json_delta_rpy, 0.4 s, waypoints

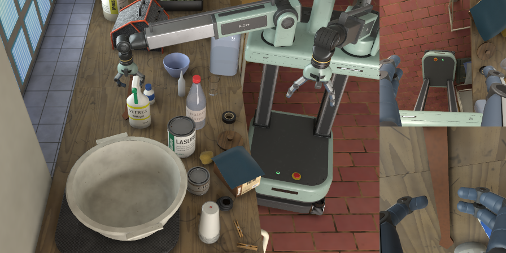R 279 -799 33, -1 3 -100, -15 99 4, 41, tips 0 -30 130, 12 29 131, -12 28 131. L 547 -30 371, 0 0 -100, 0 -100 0, 126, tips 0 75 145, 12 -74 147, -12 -74 147. Camera 1766 -192 1449, -67 -15 -73, -22 98 0

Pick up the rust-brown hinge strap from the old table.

{"right": {"position": {"x": 7.9, "y": 1.7, "z": -0.1}, "rotation": {"roll": -1.0, "pitch": -0.4, "yaw": 1.1}, "thumb": {"thumb_x": 0.0, "thumb_y": -0.1, "thumb_z": 0.2}, "index": {"index_x": 0.0, "index_y": -0.1, "index_z": 0.1}, "middle": {"middle_x": 0.0, "middle_y": 0.3, "middle_z": 0.1}}, "left": {"position": {"x": 0.1, "y": 0.2, "z": 0.0}}}
